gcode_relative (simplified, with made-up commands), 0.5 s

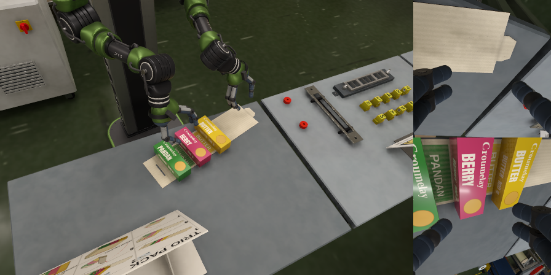R 527 -38 133, 25 48 -84, -33 86 39, 65, tips 0 -42 145, 12 40 146, -12 40 147. L 474 241 92, 38 18 -91, -21 97 10, 64, tips 0 41 145, 12 -40 146, -12 -40 147. Base. Camera 986 -288 857, -46 34 -82, 50 86 8

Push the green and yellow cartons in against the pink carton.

T1 G91 G1 X1.5 Y-44.5 Z-72.5 A12.2 B-3.2 C3.2 S65.4
T2 G91 G1 X34.8 Y-54.5 Z-41.9 A0.0 B0.0 C0.0 S64.7
